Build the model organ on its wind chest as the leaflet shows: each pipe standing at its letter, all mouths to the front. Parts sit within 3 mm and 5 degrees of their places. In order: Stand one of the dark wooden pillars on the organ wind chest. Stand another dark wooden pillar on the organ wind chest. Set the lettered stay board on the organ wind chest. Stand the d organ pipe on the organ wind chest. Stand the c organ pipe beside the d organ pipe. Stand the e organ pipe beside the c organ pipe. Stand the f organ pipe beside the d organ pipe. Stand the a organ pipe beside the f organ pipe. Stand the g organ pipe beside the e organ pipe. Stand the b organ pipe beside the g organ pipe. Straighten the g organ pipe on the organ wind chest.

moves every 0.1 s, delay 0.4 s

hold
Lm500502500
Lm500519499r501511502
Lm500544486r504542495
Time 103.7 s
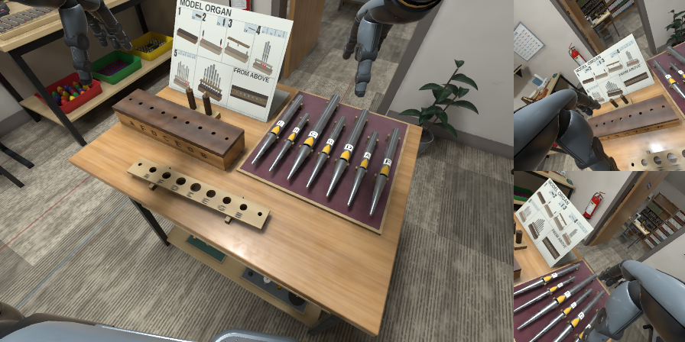C552 R544560354499600500512500599096t517487622i529606624m506607625r482607621e611547284 L434558356500600499487499401096t517513622i529394623m506393625r482393621e382561276 E508552

Li500501500m500555464r505563468
Lm500542457r504552450
Lm500519469r501524456
hold
Lm500501494r500501493
Li500501501m500500495r500499495
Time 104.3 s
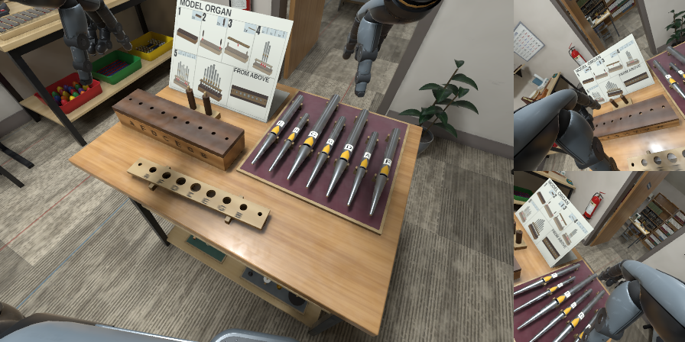C552 R544560354499600500512500599096t517487622i529606624m506607625r482607621e611547284 L434558356500600499487499401073t517513622i529395624m506451592r487456592e382561276 E508552

L503500504t500494502i499511502
L508501511t500489502i498516502
L515507522500499501500t500488501i499513500
L521515534500497503500t500489500i499509499
L523522542500495507500t500490500i499510500e523499538
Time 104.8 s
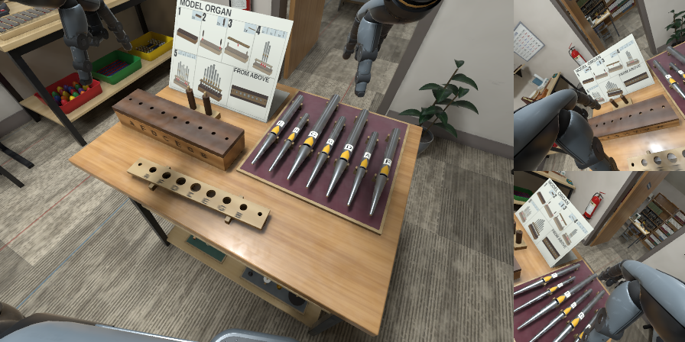C552 R544560354499600500512500599096t517487622i529606624m506607625r482607621e611547285 L435558358500600499487499401065t517510623i528402625m506456575r487460567e382561276 E508552

L523526544500493511500t500488500i499512500e530505542
L522527544501492514500t500488500i499511500
L521528544502492516500t500490500i500505500
L521529544503493517500t500502500
L520529544504493517500t500493499i499510498m500500499r500500499
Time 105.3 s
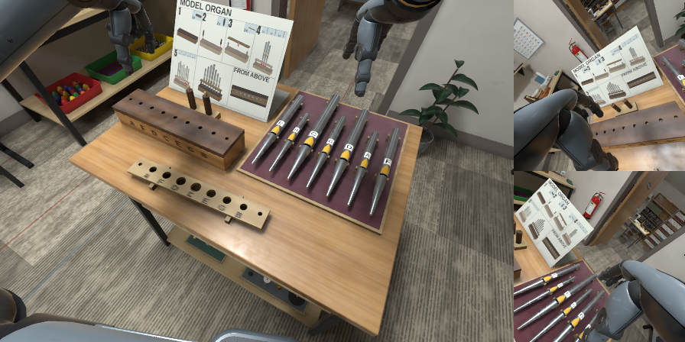C552 R544560354499600500512500599096t517487622i529606624m506607625r482607621e611546284 L444567375489599497495497400039t517494624i527419625m506456575r487460567e392559293 E508552

L520531543504493517500t500501500i500502500m500500501r500501500
L519534542505494516500t500496500r500500501
L518538538505495516500t500494500i500503500m500499500r500500501
L516542532505494516500t500497500i500498500m500500499
L512538523505495514500m500500499
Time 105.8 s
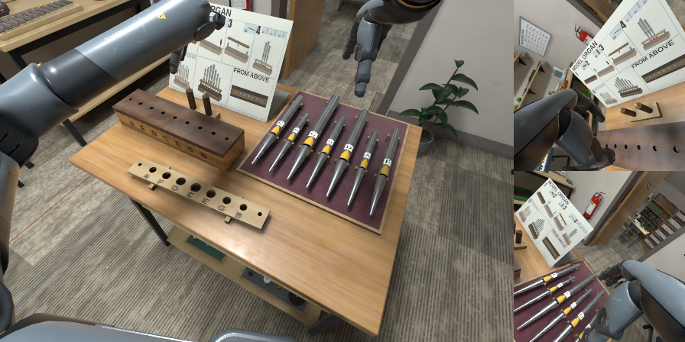C552 R544560354499600500512500599096t517487622i529606624m506607625r482607621e611547284 L454583400459591497509501400024t517484623i526430624m506456574r487460566e415561312 E508552

L507529513503497510500m500501500
L503519505502498505500m500500501
hold
hold
hold
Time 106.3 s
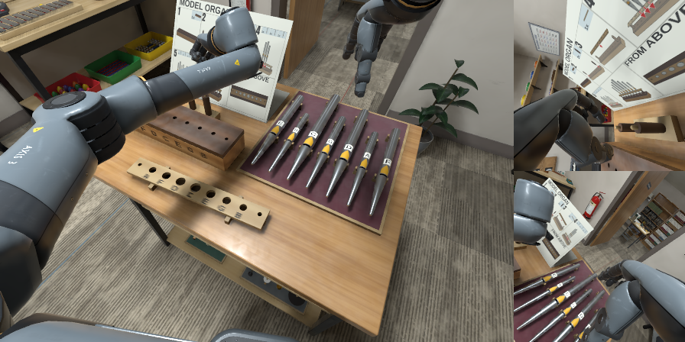C553 R544560354499600500512500599096t517487622i529606624m506607625r482607621e610547284 L459601415437578497518511402024t517481624i526426625m506456574r487460567e440566319 E508552

L500502500
L500509501500500501500
L499518502
L499527502
L500532501
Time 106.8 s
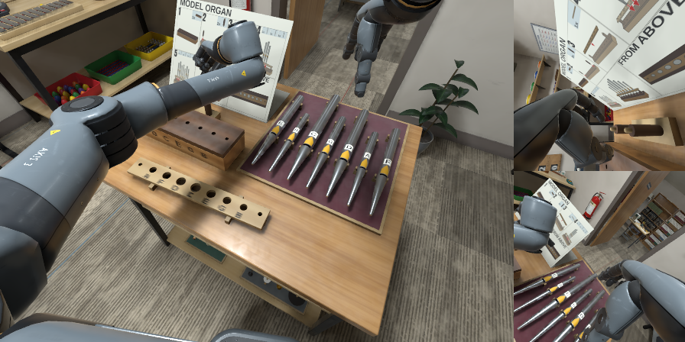C552 R544560354499600500512500599096t517487622i529606624m506607625r482607621e611547284 L460603416436577498518512402024t517482624i526426625m506456575r487460567e441567319 E508552

L501529501
L500522500
L500512499e499502498
hold
hold
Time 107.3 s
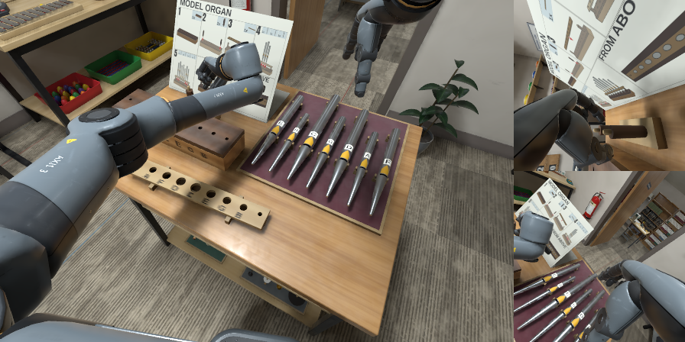C552 R544560354499600500512500599096t517487622i529606624m506607625r482607621e611547284 L459618416435576498518512402024t517482624i526426625m506456575r487460567e446572318 E508552

hold
Lt500497500i500502500
Lt500494500i500505500
hold
Lt500495500i500505500
Lt500496500i500505500
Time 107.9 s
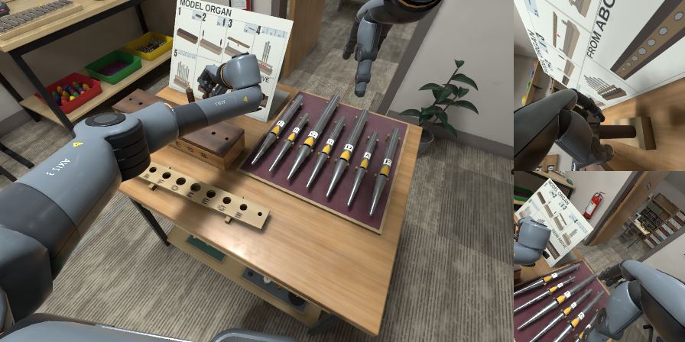C552 R544560354499600500512500599096t517487622i529606624m506607625r482607621e611547284 L459620416435576498518512402024t517481624i526426625m506456575r487460567e446573318 E508552

Lt500496500
Lt500496500i500505500
Lt500496500i500505500
Lt500496500i500505500
Lt500498499i500502499
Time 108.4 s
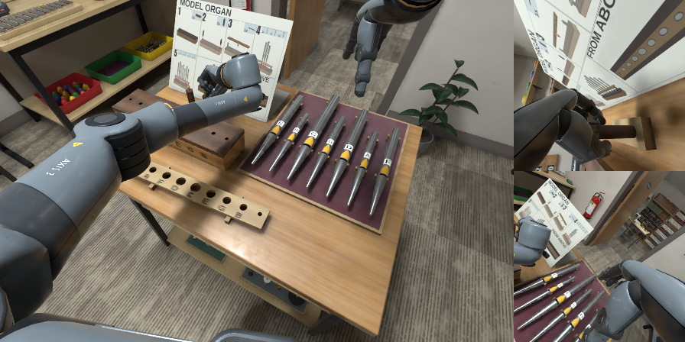C552 R544560354499600500512500599096t517487622i529606624m506607625r482607621e611547284 L459620416435576498518512402012t517474624i525434625m506456575r487460567e446573318 E508552

Lt501493498i500506498m500500498r500500498
Lt501489496i499510496m500500497r500500497
Lt501487497i499512496
L500497500i499512496m500500497r500500497
L500492500m500500497r500500497
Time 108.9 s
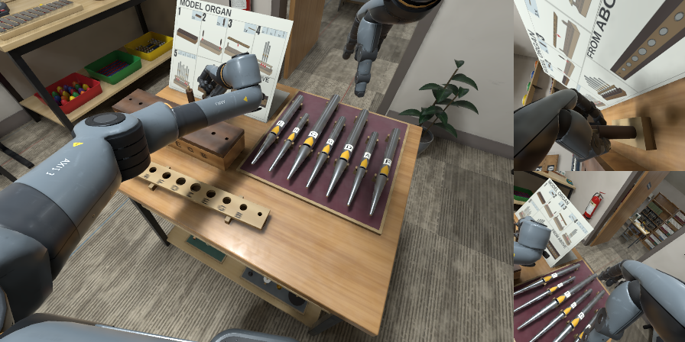C552 R544560354499600500512500599096t517487622i529606624m506607625r482607621e611547284 L459620416435576498518512402008t517471623i525437625m506456575r487460567e445573318 E508552

L500483500500501500500t502493498i499508498m500500497r500500497
L498474499t503496499i500505499m500500497r500500497
L493464497498501499500m500500497r500500497
L487458495497502498500m500500497r500499498
L476460494496504498500t501494499
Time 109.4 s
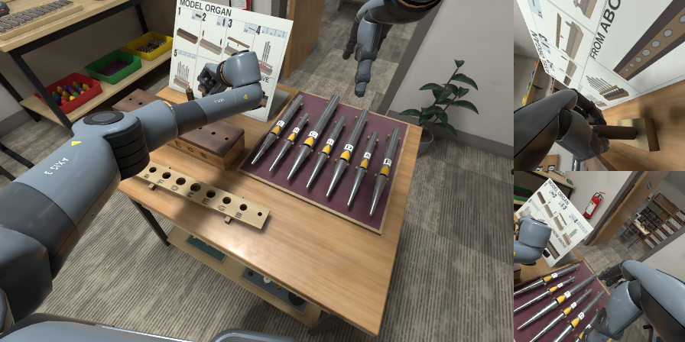C552 R544560354499600500512500599096t517487622i529606624m506607625r482607621e611547284 L459616416435576498517512402006t515469623i525438624m506456570r487460562e444571318 E508552

L465467495494505498500t501493498i499507498m500499498r500499499e463484495
L455479497494505498500t501491498i499509497m500499498r500499498e462487492
L450489499496503498500t502490498i499510497e463491488
L447497502t502489497i499511496m500500498r500499499
L446501505501498500500t502493498i499507498r500499499
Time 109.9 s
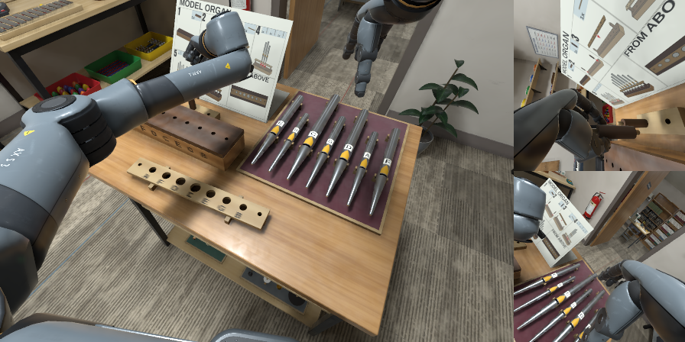C552 R544560354499600500512500599096t517487622i529606624m506607625r482607621e611547285 L449597414437578497512506401007t516470623i525437625m506456566r487459559e429564317 E508552

L446504506504496502500t502495499i499505499
L447505506506495503500t502493498i499507498
L450507505506495502500t502495499i499505498m500500501r500500501
L457507503505496502500m500500502e486500490
L469506502r500501502
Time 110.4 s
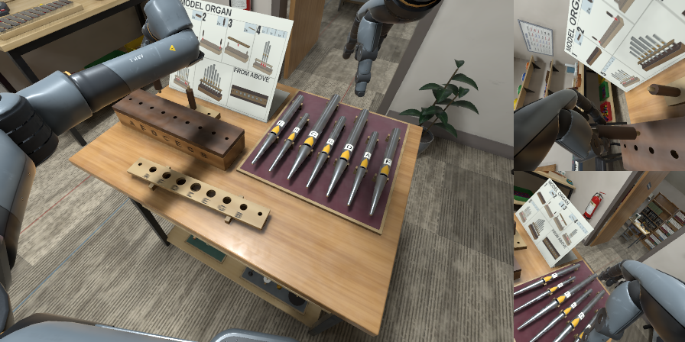C552 R544560354499600500512500599096t517487622i529606624m506607625r482607621e611546285 L417595415438578497513506401008t516470623i525437625m506455563r486457556e413562311 E508552

L482505501502499501500
L492504500
hold
hold
hold
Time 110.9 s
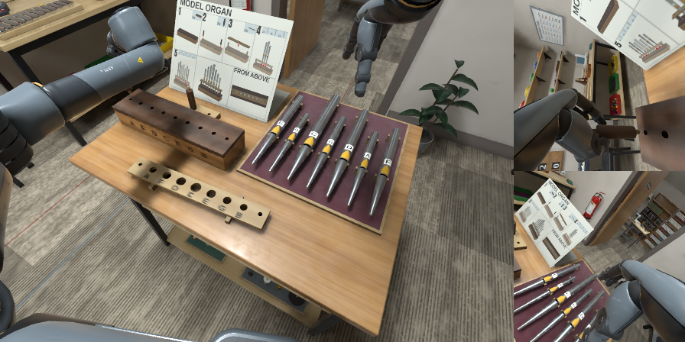C552 R544560354499600500512500599096t517487622i529606624m506607625r482607621e611547285 L400598416436577498518512402008t517470623i525437624m506455565r487458558e408562307 E508552

hold
L500501500
L500503500
L500505500
L500505500
L500505500
L500506500
